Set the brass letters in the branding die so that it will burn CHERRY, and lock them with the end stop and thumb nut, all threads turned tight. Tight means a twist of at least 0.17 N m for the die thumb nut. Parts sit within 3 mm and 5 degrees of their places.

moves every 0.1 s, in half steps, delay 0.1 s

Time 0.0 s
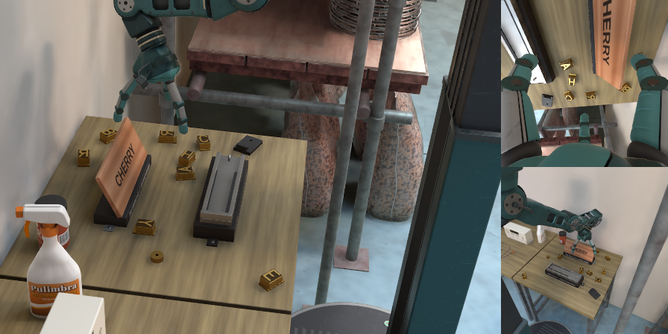C534 R462718623500600500427500569148t500416653i573542653m427542653e509640616

hold
R498500498500496500500t500506500i495497500m505497500
R497502492502488502500t500512500i490494500m510494500
R493504483504474502500i490494500m510494500
R492508475508458503500t500509500i491495500m509495500
R489506469510448503500t500506500i491495500m509495500
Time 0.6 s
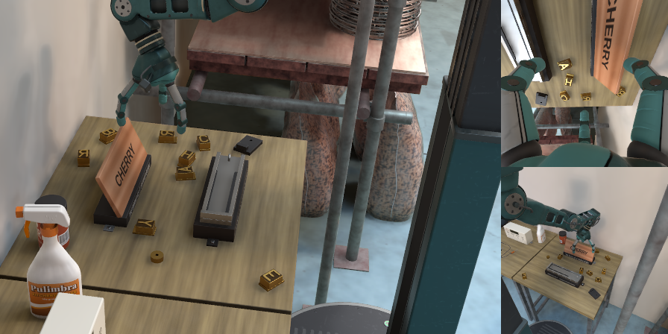C534 R460719620498600503416497554126t500428653i562536653m438536653e507639613

R489508465512446501500t500505500i491495500m509495500
R489504463512444499500t500505500i491495500m509495500
R491502461512444499500t500507500i491495500m509495500
R495500459510444497500t500508500i491495500m510495500
R497498460510444495500t500508500i490494500m510494500
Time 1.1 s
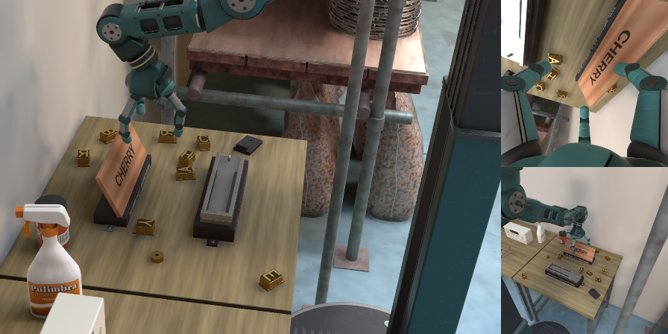C534 R458720610495599511400495505100t500438653i549528653m451528653e505639600

R497494460511444493500t500508500i490494500m510494500
R497494462511444491500t500508500i490494500m510494500
R497494462511444491500t500508500i490494500m510494500
R497494462509444491500t500508500i489494500m510494500
R499492462509444491500t500511500i495497500m505497500
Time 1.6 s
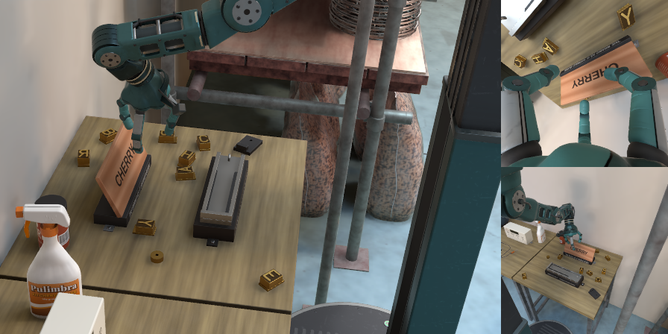C534 R457719600495598518411504454069t500450653i534520653m466520653e506639588

R499490464507444491500t500512500i495497500m505497500
R501488462507446491500t500512500
R503488462509444489500t500504499i492495498m508495498
R505486460509444489500t500514495i480489492m520489492
R509482461509446489500t500504499i497498499m503498499
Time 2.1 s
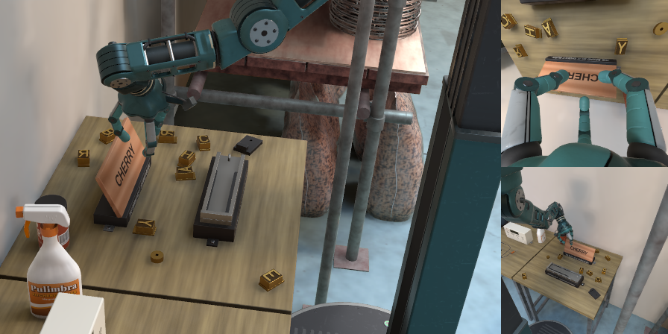C534 R457715590495597522447516417044t500464652i524514651m476514651e513646579

R511480461509450489500t500501501i506503502m494503502
R513480463509454489500m488507504
R513484467509462489500i507504502
R510488475507470491500
R507492485504480494500
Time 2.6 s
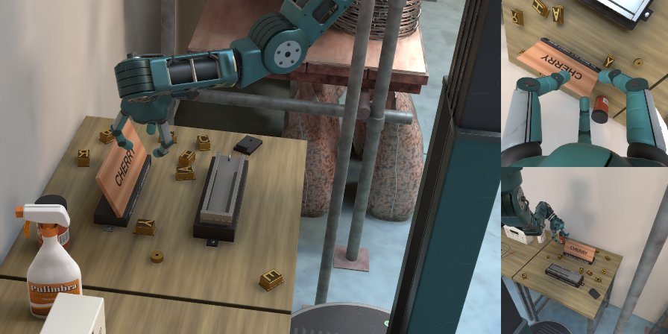C534 R461711581495596528485527405051t500466653i529517653m471517653e521652574

R503496492
R500500496500498500500
hold
hold
hold
R500504500
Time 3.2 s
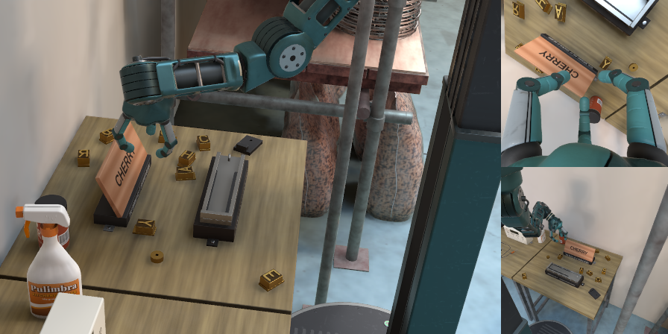C534 R461710580494596528489527404052t500466653i529517653m470517653e522652573

R500514500e500514500
R500526500e500530500
R500540500e500540500
R500550500e498540500
R500550500e498540500
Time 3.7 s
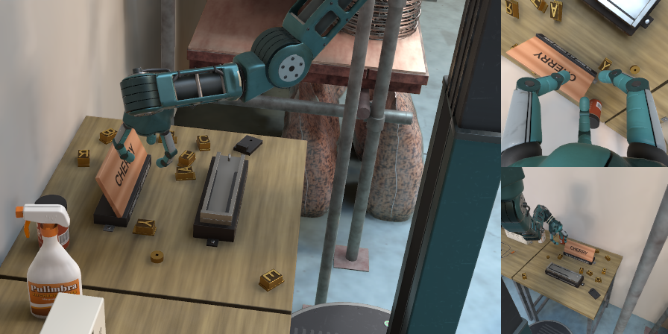C534 R461719580494596528489527404052t500466653i529517653m470517653e522659573

R500544500e500540500
R500538500e500540500
R500540500e500540500
R500540502e500540500
R500538500e500540500
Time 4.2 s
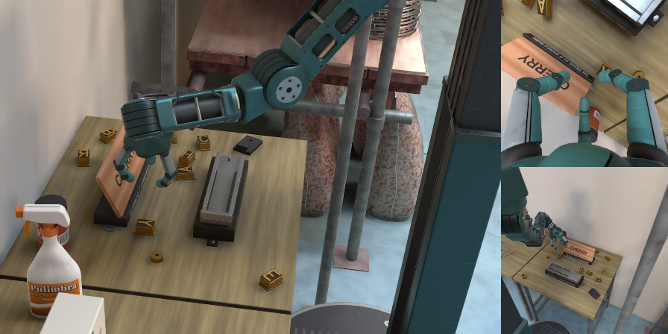C534 R461730580494596528488527405052t500466653i529517653m470517653e522670573

R500536500e500540500
R500538500e500540500
R500540500e500540500
R500540500e500540500
R500536500e500540500
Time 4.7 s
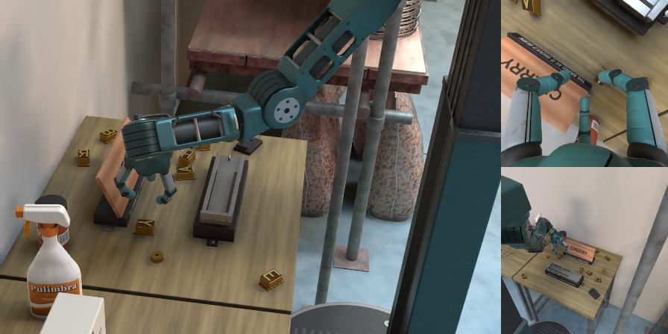C534 R461741580494596528488527405052t500466653i529517653m470517653e522681573

R500528500e502542500
R500516500e502530500
hold
hold
hold
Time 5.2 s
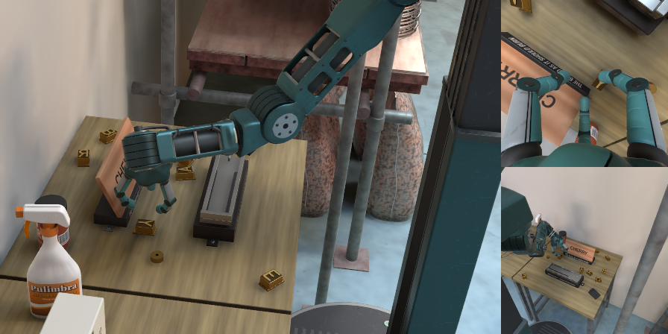C534 R461745580494596528488527405052t500466653i529517653m470517653e522687573

hold
R500502500500498498500
R498502496496498496500
R497502492491500493500
R495502490487500491500
R497506490487500489500
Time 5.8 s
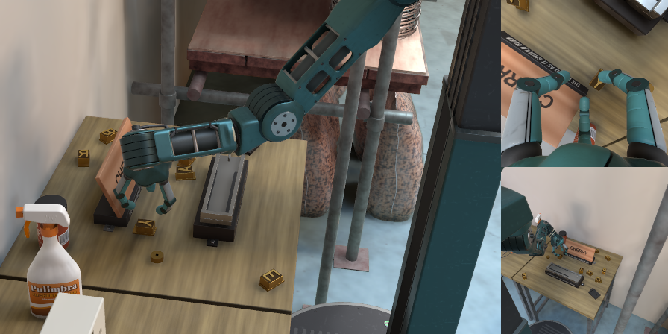C534 R461745578498597524490524403052t500466653i529517653m470517653e520685573

R499508492
R498506496496500498500
R500504498
hold
hold
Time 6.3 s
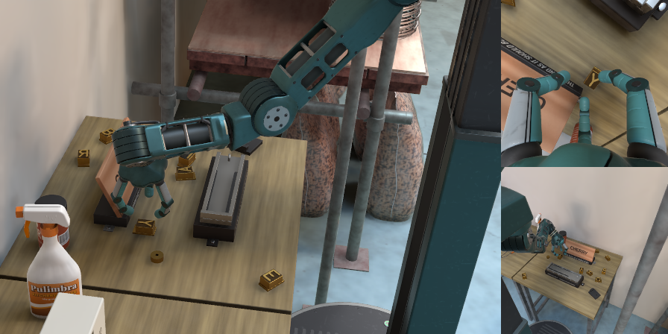C534 R460746577502598519491519402052t500466653i529517653m470517653e518683573

R500514500
R500528500
R500536500
R500536498
R500528498
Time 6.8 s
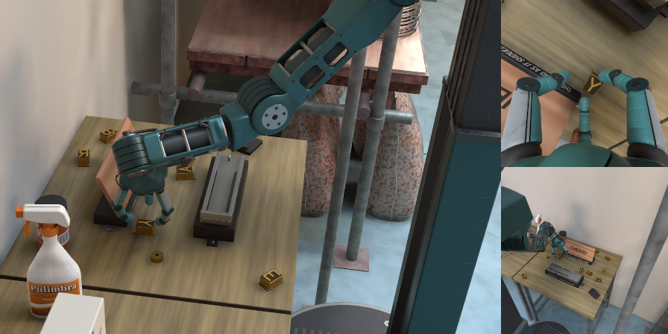C534 R460753577502598519491519402052t500466653i529517653m470517653e516682573

R500518500
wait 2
R500500500
hold
Ri493496500m508495500
hold
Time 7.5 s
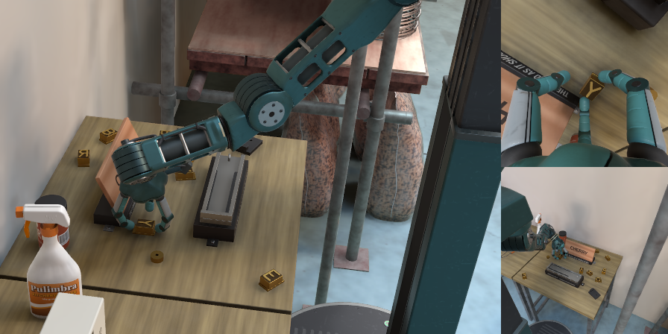C534 R460756577502598519491519402052t500466653i529517653m470517653e515680572

Rm507496500
Ri494497500m504498500
Ri492495498m506496499
Ri489494497m509495498
Ri488493495m511494496
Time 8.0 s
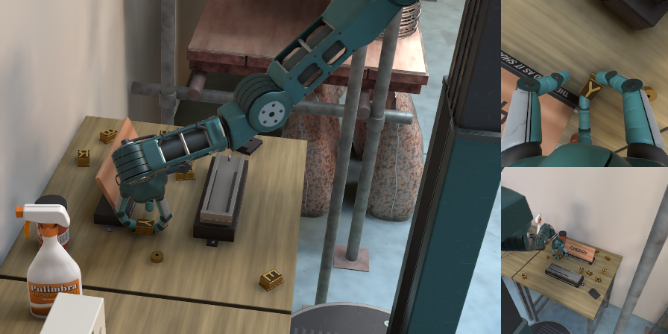C534 R460756577502598519491519402044t500465653i524514654m475514654e515680572

Ri487492494m513492495
Ri486492493m515492493
Ri486492493m515491493
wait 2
R500496500
R500486500e496482498
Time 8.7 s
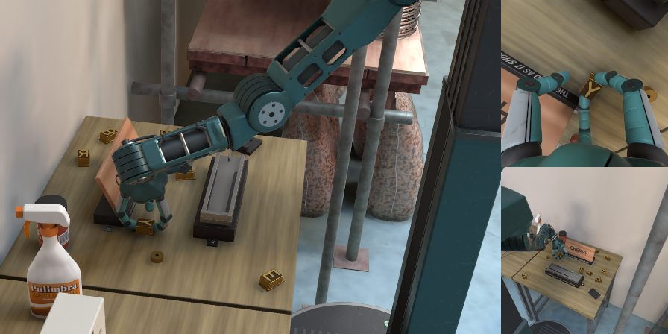C534 R460756577502598519491519402043t500465653i524514653m476514653e516681572

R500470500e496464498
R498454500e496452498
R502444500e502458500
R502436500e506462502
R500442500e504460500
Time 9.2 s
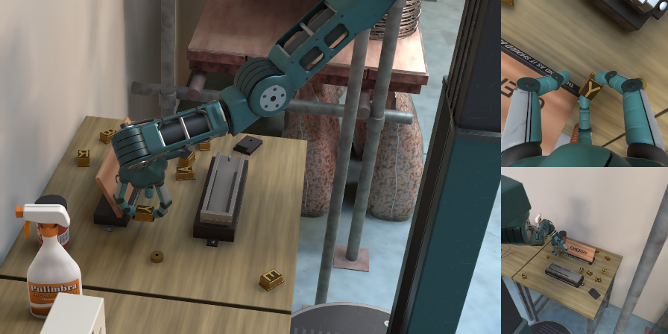C534 R460743577502598519491519402043t500465653i524514653m476514653e516670572

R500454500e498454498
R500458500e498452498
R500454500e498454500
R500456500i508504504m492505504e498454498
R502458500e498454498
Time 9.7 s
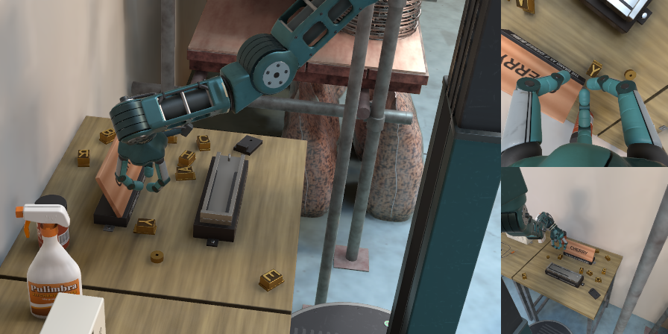C534 R460731577502598519491519402024t500466653i512507648m489507648e516658572

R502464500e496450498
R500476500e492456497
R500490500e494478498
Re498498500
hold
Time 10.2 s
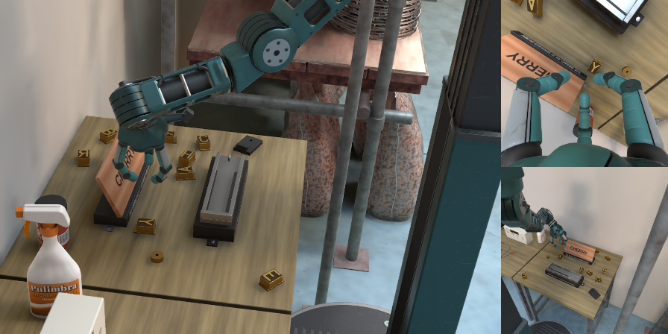C534 R460726577502598519491519402040t500465653i522513653m478513653e515650572

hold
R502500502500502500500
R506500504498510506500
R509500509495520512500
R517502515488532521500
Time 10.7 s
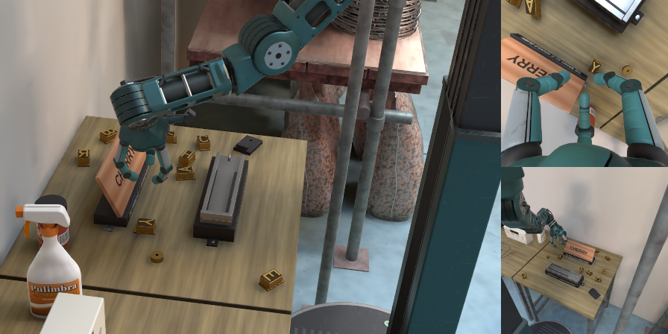C534 R461726577499599517483517403040t500465653i522513653m478513653e518653574

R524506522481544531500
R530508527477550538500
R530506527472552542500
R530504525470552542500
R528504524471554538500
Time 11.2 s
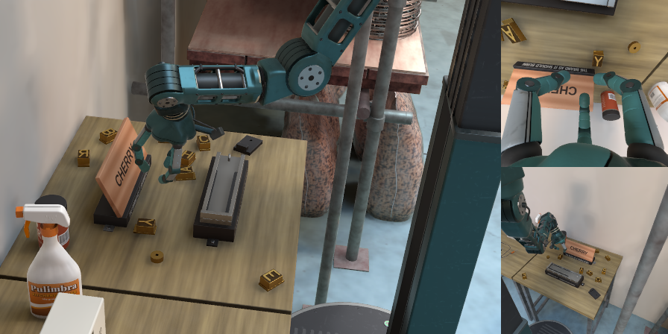C534 R468728583470595502442483420040t500465653i522513653m478513653e539669586

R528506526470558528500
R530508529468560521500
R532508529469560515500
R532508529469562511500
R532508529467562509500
